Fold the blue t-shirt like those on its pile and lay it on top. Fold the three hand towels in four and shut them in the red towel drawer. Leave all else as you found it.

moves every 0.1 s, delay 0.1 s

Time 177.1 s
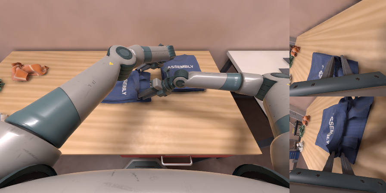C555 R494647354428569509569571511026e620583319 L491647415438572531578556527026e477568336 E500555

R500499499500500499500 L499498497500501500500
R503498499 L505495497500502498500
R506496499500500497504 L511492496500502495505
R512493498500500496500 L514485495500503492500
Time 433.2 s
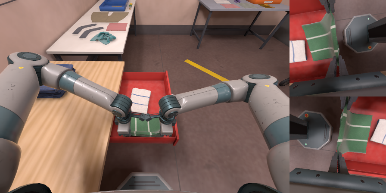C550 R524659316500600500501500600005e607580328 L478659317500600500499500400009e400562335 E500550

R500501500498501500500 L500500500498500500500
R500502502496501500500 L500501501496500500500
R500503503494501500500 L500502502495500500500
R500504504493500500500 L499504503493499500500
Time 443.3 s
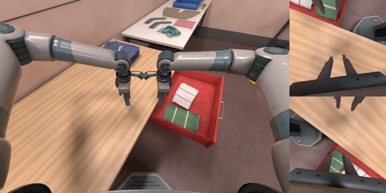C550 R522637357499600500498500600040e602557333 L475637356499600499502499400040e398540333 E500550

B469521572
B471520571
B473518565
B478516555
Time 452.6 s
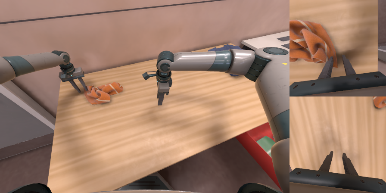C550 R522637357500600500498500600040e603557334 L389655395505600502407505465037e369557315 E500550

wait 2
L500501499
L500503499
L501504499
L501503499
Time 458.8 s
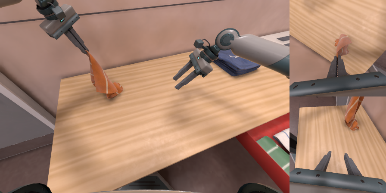C550 R540605362445584500500500600055e641557307 L429573386517595527448532421004e362520303 E500550

R502485502500500508500e505500494 L527459490503488499500e515474503
R502486503500500508500 L527459490503488499500e516472503
R502485503500500509500 L527459490503488499500e517472503
R502486503500500508500 L527460490503488499500e519472504
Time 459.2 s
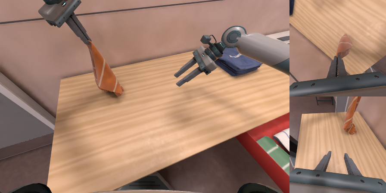C550 R541600363438579500500500600055e643557304 L438560383514593533460536416004e366512303 E500550

R502486503500500508503 L528460489503488499500e521473504
R501486504500500508500 L529461489503488499500e522472503
R500486504500500508500 L529460489504488498500e524471503
R500486504500500508500 L529461489504488498500
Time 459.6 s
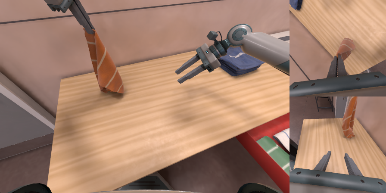C550 R542596365432573500500500600058e645558302 L447547380511592538472539412004e372503304 E500550

R500486503500500509500 L529461488503488499500
R500486504500500508500 L529462488503488499500
R500487504500500508500 L529463489503488499500
R499487504500500508500 L527466489503489499500
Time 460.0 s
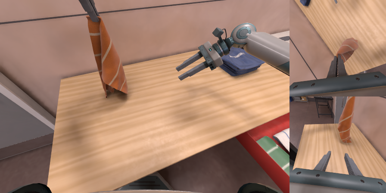C550 R542592366425566500500500600058e645559301 L456535377506590542484543411004e380493304 E500550

R498489503500500507500 L525469490503490499500
R498490503500500506500 L521473491503491499500e525478498
R498491502500500505503 L519477492502492499500
R498493502500500504500 L515481493502494499500
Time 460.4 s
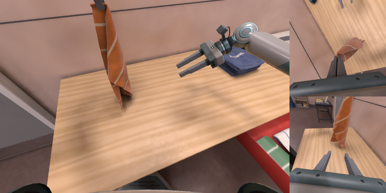C550 R541589368420560499500500600060e645561300 L464526374502589546495546411004e388485304 E500550

R498494501500500504500 L512484494502495499500
L507489496
L503494497
L500497498500499500500
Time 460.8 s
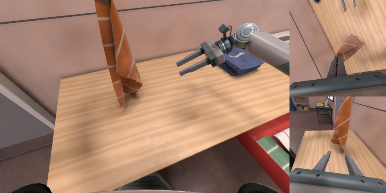C550 R541587368418557499499500600061e645562300 L468521373500588547500547412004e394480303 E500550

hold
hold
hold
hold
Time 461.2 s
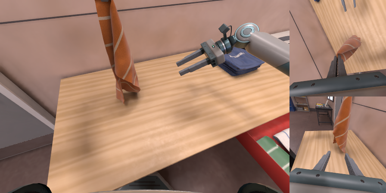C550 R541587368418557499499500600061e645562300 L468521373500588547500547412004e394480303 E500550

hold
R498498498 L497499498
hold
hold
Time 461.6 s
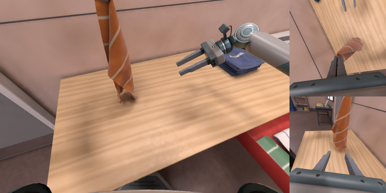C550 R541587368418557499499500600061e645562300 L468521373500588547500547412004e394480303 E500550

R498498499
hold
hold
hold
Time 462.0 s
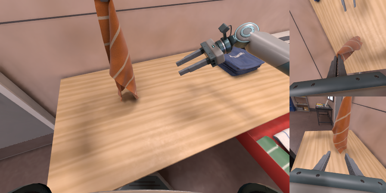C550 R541587368418557499499500600061e645562300 L468521373500588547500547412004e394480303 E500550

hold
hold
hold
hold
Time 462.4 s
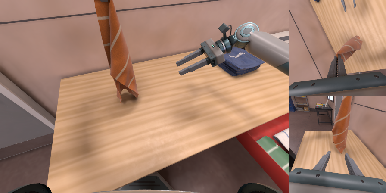C550 R541587368418557499499500600061e645562300 L468521373500588547500547412004e394480303 E500550

hold
hold
hold
hold
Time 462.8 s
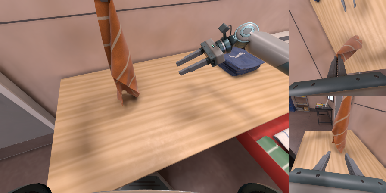C550 R541587368418557499499500600061e645562300 L468521373500588547500547412004e394480303 E500550

hold
hold
hold
hold
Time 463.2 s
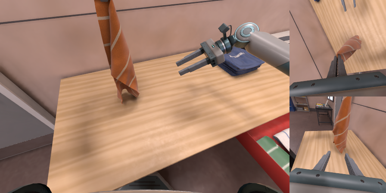C550 R541587368418557499499500600061e645562300 L468521373500588547500547412004e394480303 E500550

hold
hold
hold
hold
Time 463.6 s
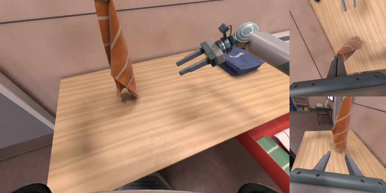C550 R541587368418557499499500600061e645562300 L468521373500588547500547412004e394480303 E500550

hold
hold
hold
hold
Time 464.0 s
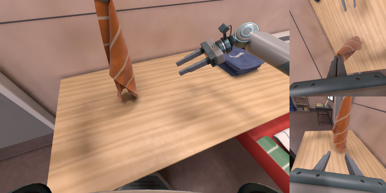C550 R541587368418557499499500600061e645562300 L468521373500588547500547412004e394480303 E500550

hold
hold
hold
hold
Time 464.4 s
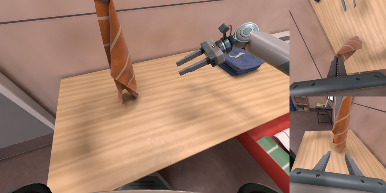C550 R541587368418557499499500600061e645562300 L468521373500588547500547412004e394480303 E500550

hold
hold
hold
hold
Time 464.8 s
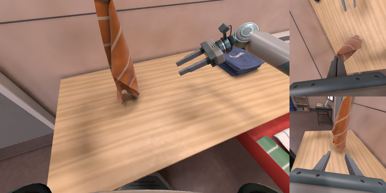C550 R541587368418557499499500600061e645562300 L468521373500588547500547412004e394480303 E500550

hold
hold
hold
hold
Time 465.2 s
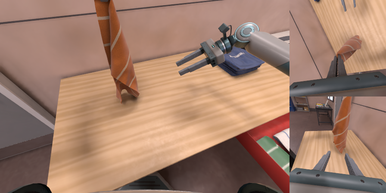C550 R541587368418557499499500600061e645562300 L468521373500588547500547412004e394480303 E500550

hold
hold
hold
hold
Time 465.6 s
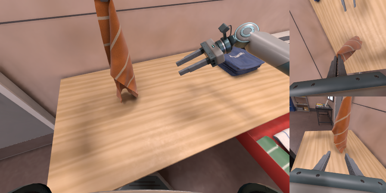C550 R541587368418557499499500600061e645562300 L468521373500588547500547412004e394480303 E500550

hold
hold
hold
hold
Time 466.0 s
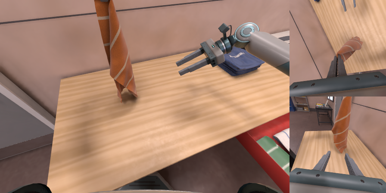C550 R541587368418557499499500600061e645562300 L468521373500588547500547412004e394480303 E500550

hold
L499498498500498499500
L499496499500497497500
L499494499499494496500
L499493499498493495500
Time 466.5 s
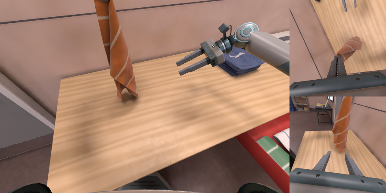C550 R541587368418557499499500600061e645562300 L468520373500588547503547412004e394480303 E500550

L499492498498491494500
L500491498498490493500
L500489498498488493500
L500488499497487492500
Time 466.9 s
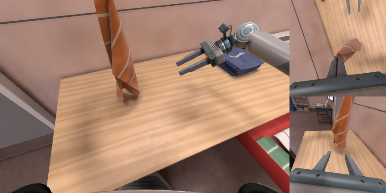C550 R541587368418557499499500600061e645562300 L468518373502589545514544411004e394480303 E500550

L500487499497486491500e506494499
L500487499497485490500
L500486499497484490500
L500486498497484490500
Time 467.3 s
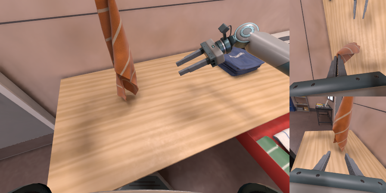C550 R541587368418557499499500600061e645562300 L468515373504591542532539414004e396478302 E500550

L500485499497484490500
L500486499497484490500
L500486499497484489500
L500486498497484489500
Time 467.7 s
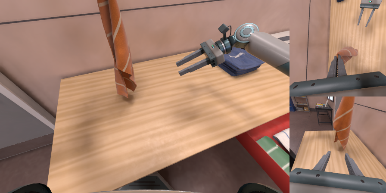C550 R541587368418557499499500600061e645562300 L469510373506592540551531420004e397477301 E500550

L500486498497484489500
L499486499497484490500e505496498
L500486499496485490500e506495498
L500486499496484490500
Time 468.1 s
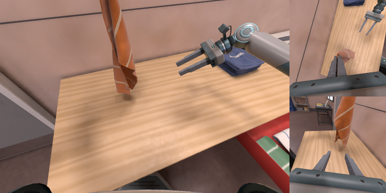C550 R541587368418557499499500600061e645562300 L469506373510592538568521430004e398476301 E500550

L501485498497484490500
L500486498497484490500
L500486499497484490500
L499486499497484489500
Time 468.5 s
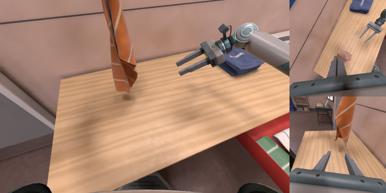C550 R541587368418557499499500600061e645562300 L470502373514592536581510442004e399474299 E500550

L500486499497484489500
L500486499497485489500
L500486499497485490500
L500486499497485490500e504496497
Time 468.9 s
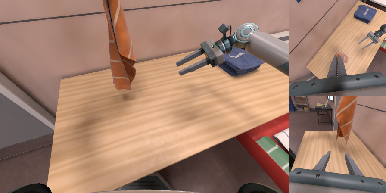C550 R541587368418557499499500600061e645562300 L470498373519592536590498457004e399473299 E500550

L500486498497485490500
L500487498497485490500
L500488498497486491500
R499499499 L499489499497487492500
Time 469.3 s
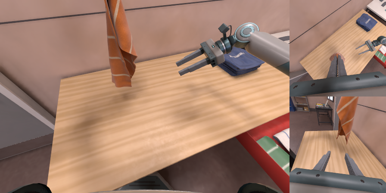C550 R541587368418557499499500600061e645562300 L470493373523591536595487473004e400471297 E500550

L499490499498489493500
L499491499498491494500
L500492498499492495500
L499493498499494496500
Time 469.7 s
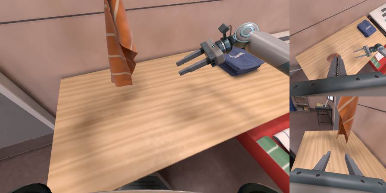C550 R541587368418557499499500600061e645562300 L470491373525590536597479486004e400471296 E500550

L499495498499496497500
hold
L499499499
hold
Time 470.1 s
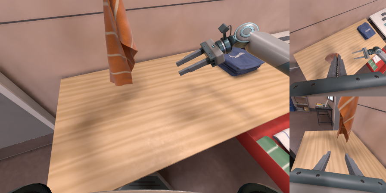C550 R541587368418557499499500600061e645562301 L470489373526590536597476490004e400470296 E500550

hold
hold
R491501498500500502500
R482504499499500504497
R470508499498499506500
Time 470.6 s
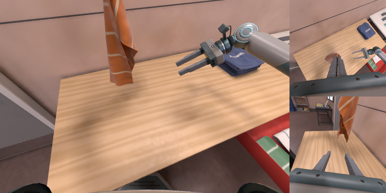C550 R540587368417556499499500600060e645562301 L471489373526590536597476490004e400470296 E500550

R462511499497499509500e484517516
R457513499497498510500
R455513499497498511500
R454513499497498511500
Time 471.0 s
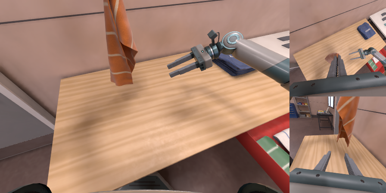C550 R528591368413548496498504600058e641567304 L471489373526590536597476490004e400470296 E500550

R454512499497499511496
R455512499497499511500
R455513499496499511500e472530516
R454513499496498511500e470531515
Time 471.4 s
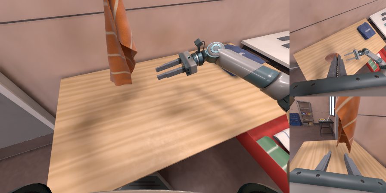C550 R514595368407537493495507600054e634576310 L471489373526590536597476490004e400470296 E500550

R454513499496498511497e468531515
R454512499497498511500e467533513
R456513499497499511500e467533511
R461510499497499510500
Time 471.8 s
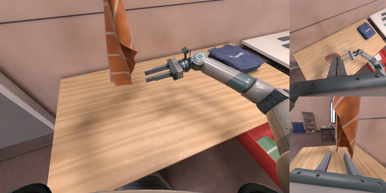C550 R499600368404525489491510599051e625586314 L470489373526590536597476490004e400470296 E500550

R468509499498499508500
R480505499
R490502499
hold
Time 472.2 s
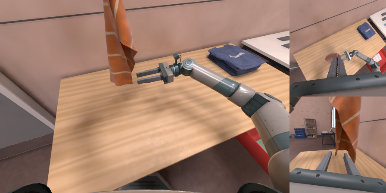C550 R490603368402517487489512599051e616594316 L471489373526590536597476490004e400470296 E500550

hold
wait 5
R501499499
hold
hold
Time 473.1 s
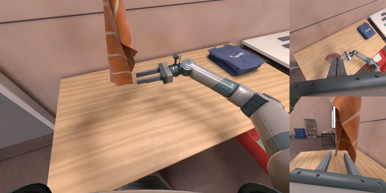C550 R489603369402517487489512599051e615595317 L471489373526590536597476490004e400470296 E500550

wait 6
R494501499
R489503498
R483504498499500501500
R480505498
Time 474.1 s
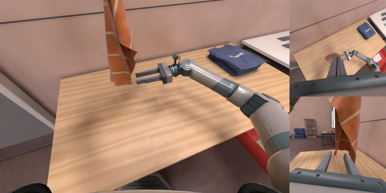C550 R488603369402517487489512599051e614595317 L471489373526590536597476490004e400470296 E500550

R478505498
R479506498
R480505497
R482505498500501500500e488502506
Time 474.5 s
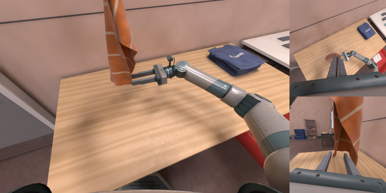C550 R482605368402516487489513599051e610597319 L471489373526590536597476490004e400470296 E500550

R488503498
R493501498
hold
R500498499500500500460
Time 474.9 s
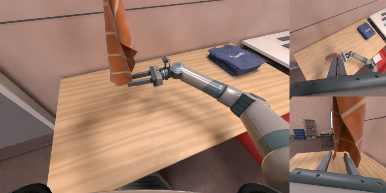C550 R477606368402516488490513599051e607598320 L470489373526590536597476490004e401470296 E500550

R500499499500500500460
R500499499500500500460
R500499499500500500486
hold
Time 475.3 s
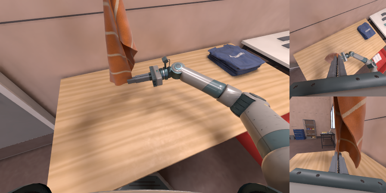C550 R477606368402516488490513599004e607598320 L471489373526590536597476490004e400470296 E500550

hold
hold
hold
hold
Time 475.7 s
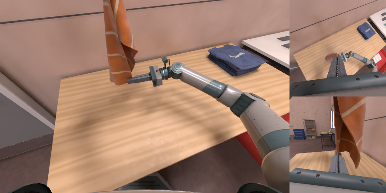C550 R477606368402516488490513599003e607598320 L471489373526590536597476490004e401470296 E500550

hold
hold
hold
hold
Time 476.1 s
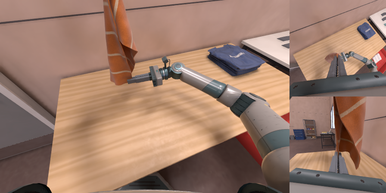C550 R477606368402516488490513599003e607598320 L471489373526590536597476490004e401470296 E500550

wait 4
R501499499
R507497499501500498500 L498499499500500499500
R514495499501500496500 L495499499499500498500
R521493499502501493500 L492499500
R525492499502501492500 L491499500498500497500
